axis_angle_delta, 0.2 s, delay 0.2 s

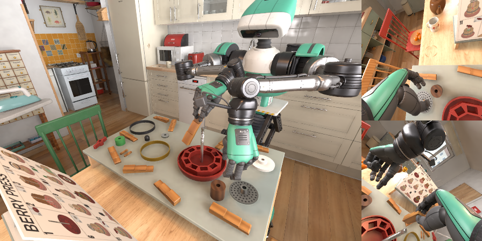R 560 31 338, 40 -23 -89, 92 8 39, 3, tips 14 35 124, 23 53 126, 5 54 125, -10 42 56, -22 42 51. L 623 181 257, -24 -30 -92, -64 -66 38, 35, tips 15 -21 125, 24 -72 126, 6 -72 126, -10 -40 66, -21 -39 59. Base. Camera 978 359 595, -62 -64 -45, -70 71 -3

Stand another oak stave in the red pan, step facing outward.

right position: 2.8 -2.1 -4.5; rotation: 0.48 0.55 -0.69 29.6; gripper: 0.0; thumb: 0.4 2.3 -0.9; index: -0.2 -1.3 -0.5; middle: 0.0 -1.0 -0.5; ring: 0.0 0.0 0.0; little: 0.0 0.0 0.0
left position: 3.5 3.9 -6.5; rotation: 0.31 -0.46 -0.84 30.4; gripper: 3.5; thumb: 0.0 0.0 0.0; index: 0.0 0.1 0.0; middle: 0.0 0.1 0.0; ring: 0.0 0.0 0.0; little: 0.0 0.0 0.0
base: 0.0 0.0 0.0
